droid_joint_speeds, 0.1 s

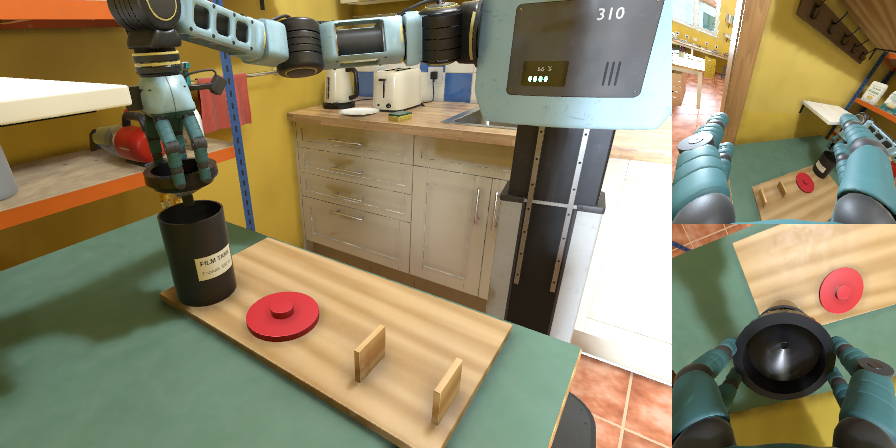R joints 81 60 -63 63 77 -105 -66, 526 -491 238, 0 0 -100, 42 91 0, 92, tips 19 -54 131, 19 55 132, -19 55 131, -19 -54 132. L joints 44 44 -7 135 -116 63 -51, 486 122 507, 75 -65 -7, -59 -72 35, 112, tips 19 66 131, 19 -66 131, -19 -66 131, -19 66 131. Torso joints 774. Base. Camera 921 17 410, -78 -47 -42, -50 87 -5

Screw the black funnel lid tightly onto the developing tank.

[-0.30, 0.08, -0.02, 0.11, 0.05, 0.30, 0.04, 0.31, 0.003, 0.047, -0.008, 0.010, -0.065, -0.027, 0.010, -0.075, -0.027, 0.010, 0.068, -0.022, 0.01, 0.00, -0.01, 0.00, 0.00, 0.00, 0.00, 0.00, 0.000, 0.000, 0.000, 0.000, 0.000, 0.000, 0.000, 0.000, 0.000, 0.000, 0.000, 0.000, -0.001, 0.000, 0.000, 0.00]
